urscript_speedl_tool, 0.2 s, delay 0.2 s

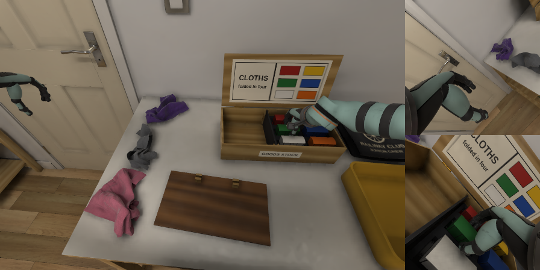R 308 488 486, 1 100 9, 2 -9 100, 41, tips 13 13 105, 18 65 105, 4 66 105. L -465 321 423, 0 100 0, -16 0 -99, 50, tips 13 -8 105, 18 -70 106, 4 -70 105. Base. Head 5 38. Camera 563, -1 73 68, 100 1 0

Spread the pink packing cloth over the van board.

speedl(in_tool([-0.002, 0.000, -0.018, 0.00, 0.00, 0.00]), a=5) # right
rq_move(127) # right
set_thumb([0.000, 0.000, 0.000]) # right
set_index([0.000, 0.000, 0.000]) # right
set_middle([0.000, 0.000, 0.000]) # right
speedl(in_tool([0.000, 0.000, 0.000, 0.00, 0.00, 0.00]), a=5) # left
rq_move(97) # left
set_thumb([0.000, 0.000, 0.000]) # left
set_index([0.000, 0.000, 0.000]) # left
set_middle([0.000, 0.000, 0.000]) # left
set_base([0.000, 0.000, 0.00])
set_head([0.00, 0.00])
